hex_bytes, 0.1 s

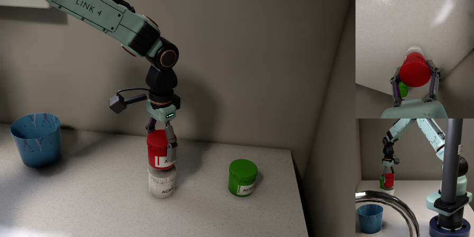R -22 458 602, 0 100 0, -62 0 79, 56. Camera 1487, 1 54 84, 100 -2 0

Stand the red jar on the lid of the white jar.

80180184D8008008007EF
